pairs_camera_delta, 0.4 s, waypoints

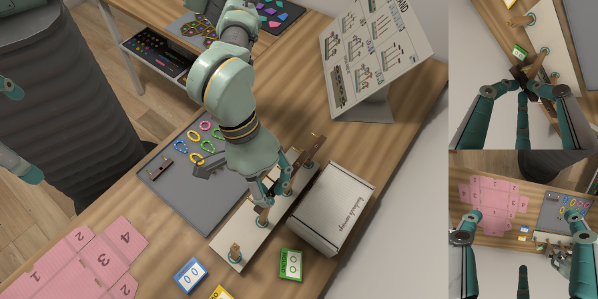R -281 -7 312, 3 52 86, 87 -44 23, 142, tips 0 -82 147, 71 41 147, -71 41 147. L 85 80 500, 38 72 59, -66 -24 71, 15, tips 0 15 146, 13 -8 147, -13 -8 147. Base. Camera 690, -3 -52 -86

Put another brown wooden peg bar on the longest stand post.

R: position x=+0 y=+0 z=+0 rotation rx=+0.0 ry=+0.1 rz=+0.0 | L: grip=+28 thumb thumb_x=+0 thumb_y=+18 thumb_z=-2 index index_x=+11 index_y=-7 index_z=-2 middle middle_x=-10 middle_y=-6 middle_z=-2 | base forward=+0 left=+0 turn_left=+0.0
